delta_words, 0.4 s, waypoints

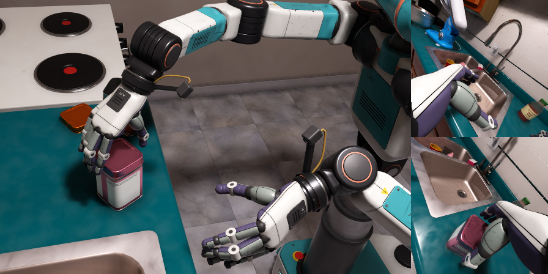R -111 623 637, 0 100 0, -68 0 -73, 93, tips 15 -11 122, 21 103 119, 4 105 123, -12 104 120, -29 101 99. L 65 550 441, -92 34 20, 21 0 98, 93, tips 15 10 122, 21 -104 119, 4 -105 123, -13 -106 120, -28 -101 99. Camera 741, 6 66 75, 100 -9 0

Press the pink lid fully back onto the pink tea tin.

R right 24 up 55 away 19 tipaway 0t500501500i500500500m500500500r500502500l500500500 L right 0 tipaway 0t500500500i500501500m500500500r500500500l500500500
